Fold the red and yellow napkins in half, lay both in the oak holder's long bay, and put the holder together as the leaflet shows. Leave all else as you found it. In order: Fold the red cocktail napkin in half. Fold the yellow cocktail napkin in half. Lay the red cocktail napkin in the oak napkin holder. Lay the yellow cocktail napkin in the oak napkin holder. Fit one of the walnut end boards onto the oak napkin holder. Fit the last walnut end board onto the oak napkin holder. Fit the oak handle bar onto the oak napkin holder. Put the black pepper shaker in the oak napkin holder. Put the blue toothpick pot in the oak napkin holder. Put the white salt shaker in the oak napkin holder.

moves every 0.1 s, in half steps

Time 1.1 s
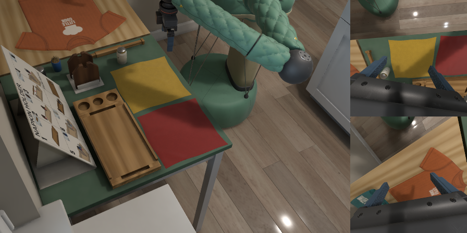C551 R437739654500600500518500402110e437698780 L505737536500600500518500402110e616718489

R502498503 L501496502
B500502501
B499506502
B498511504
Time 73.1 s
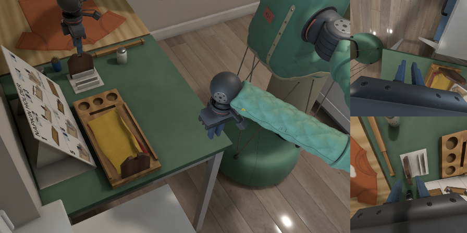C551 R421748529500600500547500412036e469706646 L544740427499600500412499453016e661710385

R501500502
R501514502
R501534502
R499554503
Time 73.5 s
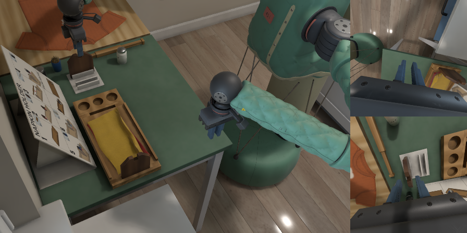C551 R421753529499600500547500412036e469708646 L544740427499600500412499453016e661710385

R499568503
R501570502
R501562502
R502550503e498522487
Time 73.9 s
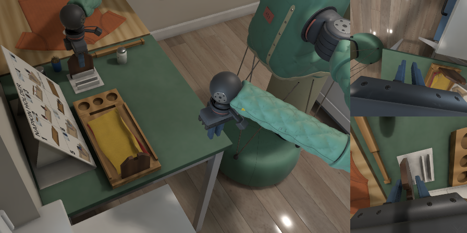C551 R420767529500600500547500412036e469715647 L544740427499600500412499453016e661710385

R502536503e499518488
R501518502
hold
hold
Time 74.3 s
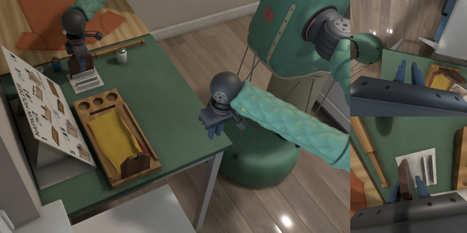C551 R420771529500600500547500412036e469717647 L544740427499600500412499453016e661710385

hold
R502496503500500500464
hold
hold
hold
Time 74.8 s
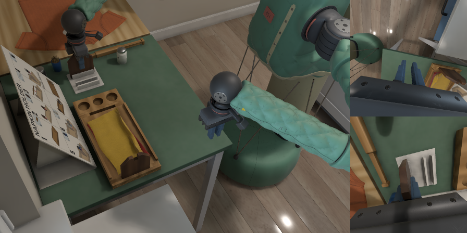C551 R421771529500600500547500412012e469717647 L544740427499600500412499453016e661710385

hold
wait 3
R499476503
R501450502
R501416502
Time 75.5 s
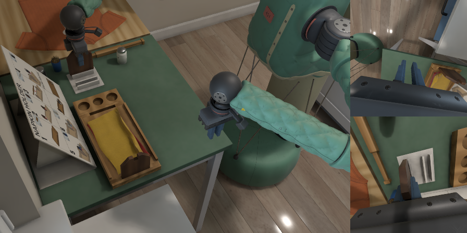C551 R420765529500600500547500412012e469715647 L544740427499600500412499453016e661710385

R507404496e497462478 Le488504501
R521416467e495466453
R539446433e495480428 Le483508497
R550468410e494492412
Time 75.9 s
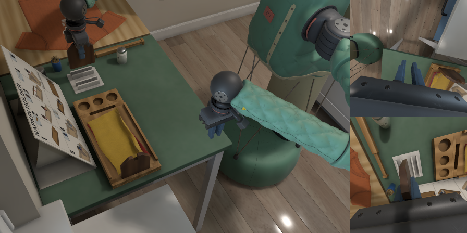C551 R426750520499600500547500412012e469707641 L544740427499600500412499453016e661710385

R554482405e497494410
R556486404
R555488407
R557490406
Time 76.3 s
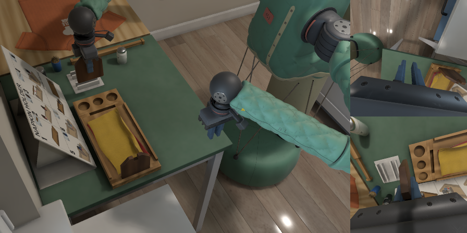C551 R437748499500600500547500412012e468706624 L544740427499600500412499453016e660711385

R555496407e507502401
R552504409e511506406
R548512414e513508409
R533530446
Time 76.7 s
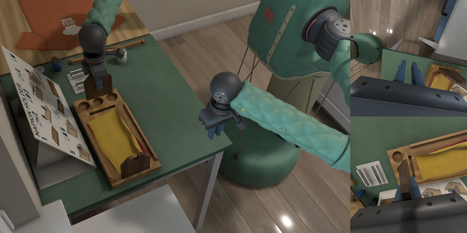C551 R447750481500600501547501412012e470706607 L544740427499600500412499453016e660710385

R516532477
R503522498497500499500
hold
hold
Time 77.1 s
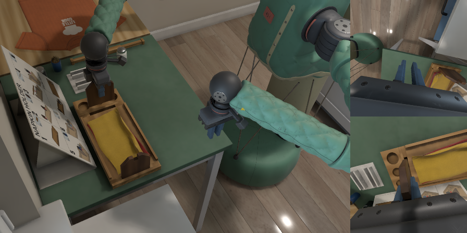C551 R448755479500600500547500412012e470709604 L544740427499600500412499453016e660710385

hold
hold
hold
hold
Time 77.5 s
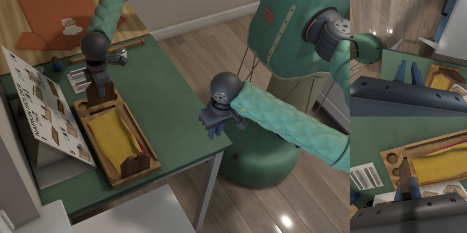C551 R448755479500600500547500412012e470708604 L544740427499600500412499453016e660710385

R501496504
hold
R501496504
R501496504
hold
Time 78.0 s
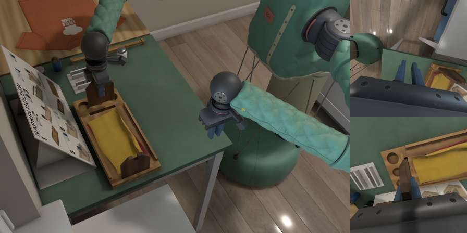C551 R448755479500600500547500412012e470708604 L544740427499600500412499453016e660710385

hold
R502518503
R502540503
R499552503
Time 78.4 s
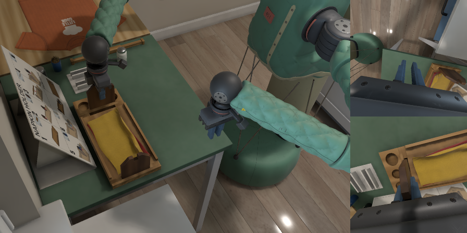C551 R448760479500600500547500412012e470711605 L544740427499600500412499453016e660710385

R499546503500500500500
R501532502e503520483
R502520503e503512486
R502514503
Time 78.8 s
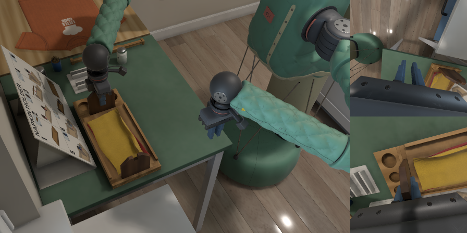C551 R448767479500600500547500412012e470714605 L544740427499600500412499453016e660710385

R502516503
R501514502
R501510502
R502504503
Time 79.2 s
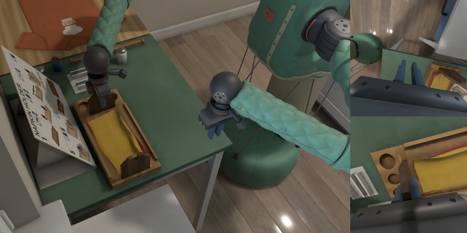C551 R448770479500600500547500412012e470716605 L544740427499600500412499453016e660710385

hold
hold
R501502504500500500524
hold
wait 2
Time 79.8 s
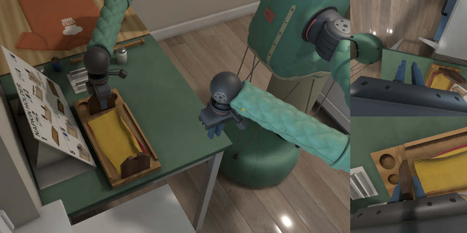C551 R448770479500600500547500412024e470716605 L544740427499600500412499453016e660710385

R501496502
hold
hold
hold
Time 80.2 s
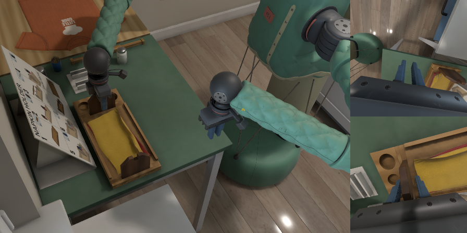C551 R448770479500600500547500412036e470716605 L544740427499600500412499453016e660710385

hold
hold
hold
R501496502
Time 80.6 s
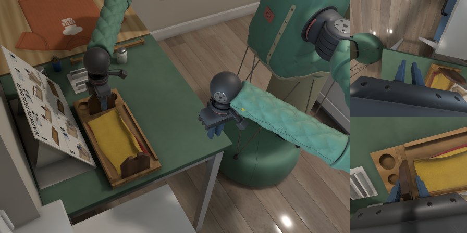C551 R448770479500600500547500412036e470716605 L544740427499600500412499453016e660710385

hold
hold
R501498502
hold
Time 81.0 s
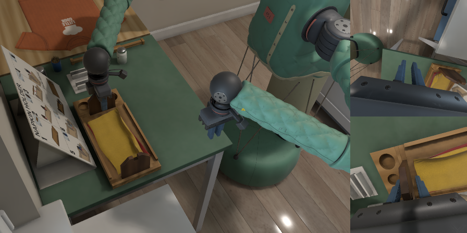C551 R448770479500600500547500412036e470716605 L544740427499600500412499453016e660710385

hold
R501474502
R501450502
R501418502e503466483 Le488504501
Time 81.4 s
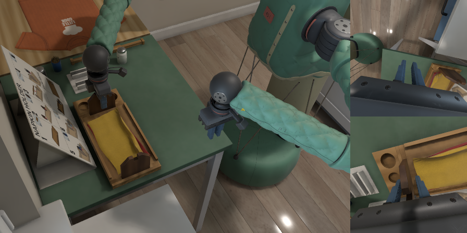C551 R447766479500600500547500412036e470714604 L544740427499600500412499453016e660710385

R502404506e503456486 Le491504501
R500396524e501454504
R499414549
R495442581
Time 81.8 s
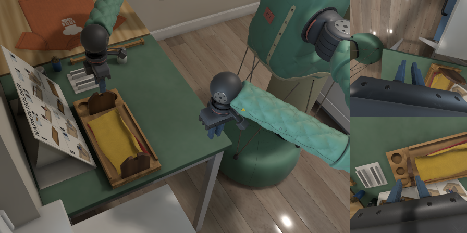C551 R448747483500600500547500412036e469705609 L544740427499600500412499453016e660710385

R494476601
R493498614e493508592
R493504611
R494508613
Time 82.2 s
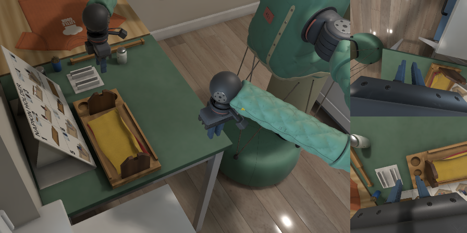C551 R446745505499600499547500412036e468705629 L544740427499600500412499453016e660710385

R496512612
R496514612e507518592
R494514613e511512591 Le487506499
R495516610e515514589
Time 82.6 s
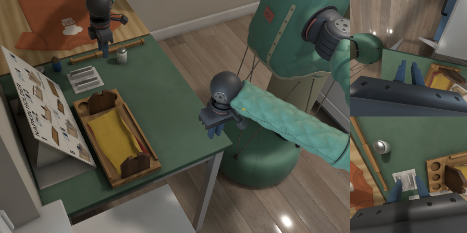C551 R445748527499600499547500412036e470707651 L544740427499600500412499453016e661710385

R495520610e518520587
R494516608e521516585
R493520611e526516589
R494524605e529516585
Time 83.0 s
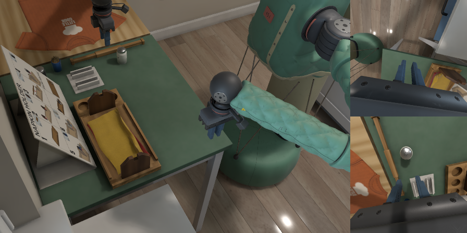C551 R444753550500600500547500412036e475710672 L544740427499600500412499453016e661710385

R494526598
R497530570
R498534540
R501522512
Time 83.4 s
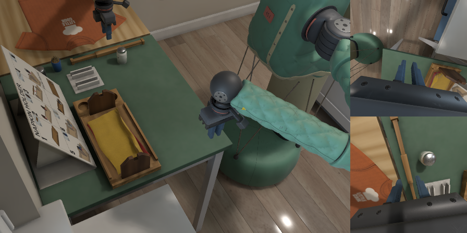C551 R443758564500600499547500412036e481713685 L544740427499600500412499453016e661710385

R501508504
R503498501
hold
hold
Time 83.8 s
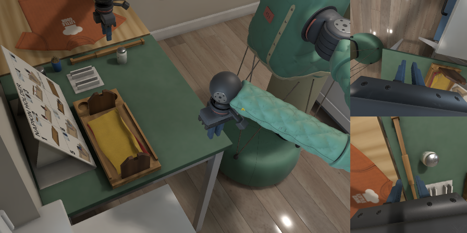C551 R443760565500600500547500412036e481713686 L544740427499600500412499453016e660710385

hold
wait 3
R502498499
hold
hold
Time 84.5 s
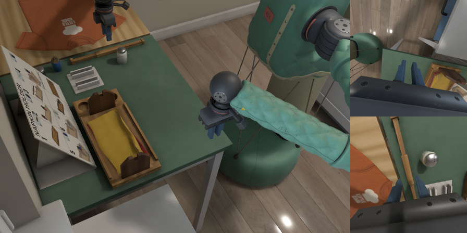C551 R443760564500600500547500412036e481713685 L544740427499600500412499453016e660710385

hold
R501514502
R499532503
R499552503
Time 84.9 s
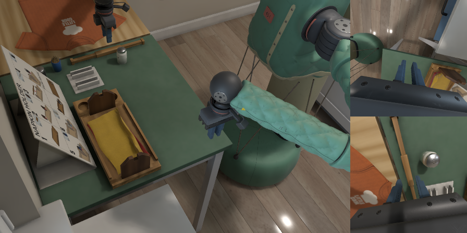C551 R443764564500600500547500412036e481715685 L544740427499600500412499453016e660710385

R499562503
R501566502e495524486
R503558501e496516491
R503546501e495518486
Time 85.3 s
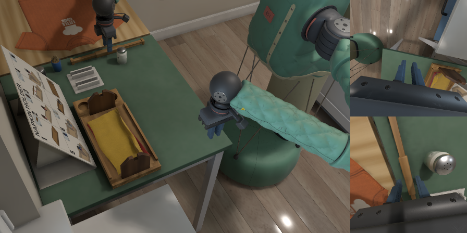C551 R443777564500600500547500412036e481719685 L544740427499600500412499453016e661710385

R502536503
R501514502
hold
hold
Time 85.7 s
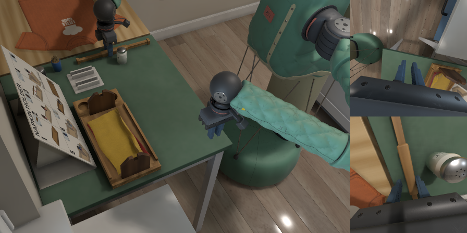C551 R443782565500600500547500412036e481721686 L544740427499600500412499453016e661710385

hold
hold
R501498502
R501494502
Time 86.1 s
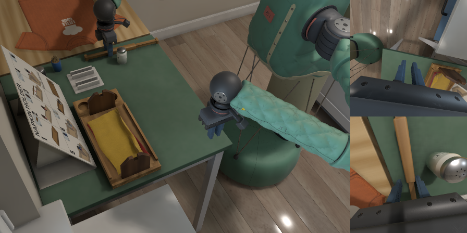C551 R443782565500600500547500412036e481721686 L544740427499600500412499453016e661710385

R501474502
R501448502
R501424502
R503412501
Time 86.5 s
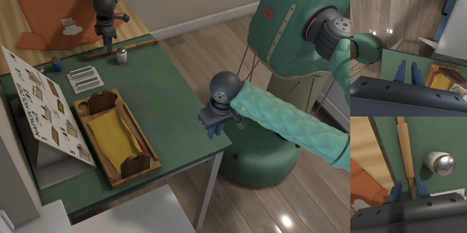C551 R443776565500600500547500412036e481718686 L544740427499600500412499453016e661710385

R502418499e492470484
R501440502
R499464503
R501484502
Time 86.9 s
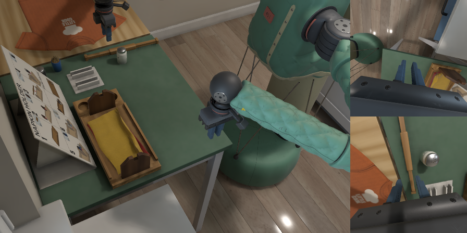C551 R443761565500600500547500412036e481713686 L544740427499600500412499453016e660710385

hold
hold
hold
R524500510500502500500
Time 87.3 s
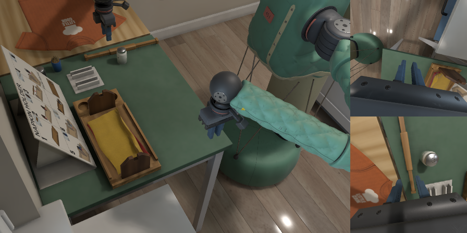C551 R443760565500600500547500412036e481713685 L544740427499600500412499453016e660710385

R547500519500504500500
R570500528500506500500
R578506529500508500500
R565532524e512512521
